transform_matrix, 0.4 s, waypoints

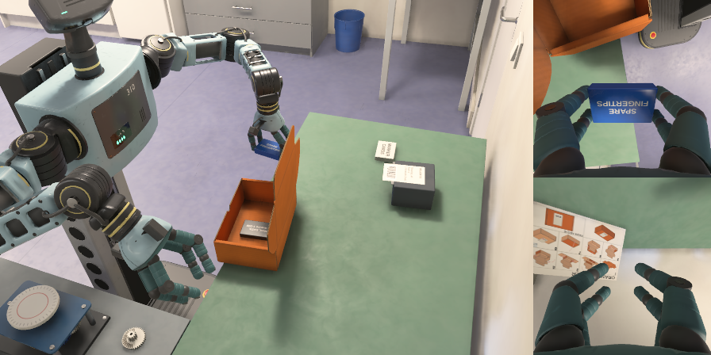R 519 -397 1159, 70 0 -71, 0 100 0, 34, tips 19 -25 131, 19 25 131, -19 25 131, -19 -25 131. L 398 240 931, 0 1 -100, -98 19 0, 79, tips 19 48 131, 19 -47 131, -19 -47 131, -19 48 131. Base. Camera 832 -770 1770, -31 69 -65, 93 36 -7
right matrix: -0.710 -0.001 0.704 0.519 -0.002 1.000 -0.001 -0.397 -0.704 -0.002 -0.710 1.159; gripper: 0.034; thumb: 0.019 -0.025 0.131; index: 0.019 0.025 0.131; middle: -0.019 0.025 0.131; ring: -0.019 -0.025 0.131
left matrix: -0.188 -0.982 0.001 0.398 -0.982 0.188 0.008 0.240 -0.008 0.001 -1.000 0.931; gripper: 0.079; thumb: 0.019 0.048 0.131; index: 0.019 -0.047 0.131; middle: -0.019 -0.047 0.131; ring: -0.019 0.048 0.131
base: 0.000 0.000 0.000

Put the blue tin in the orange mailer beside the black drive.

right matrix: -0.710 -0.001 0.704 0.520 -0.002 1.000 0.000 -0.398 -0.704 -0.002 -0.710 1.158; index: 0.019 0.024 0.131
left matrix: -0.001 -1.000 0.001 0.404 -1.000 0.001 0.003 0.057 -0.003 -0.001 -1.000 0.928; gripper: 0.064; thumb: 0.019 0.030 0.131; index: 0.019 -0.020 0.129; middle: -0.019 -0.019 0.129; ring: -0.019 0.021 0.130
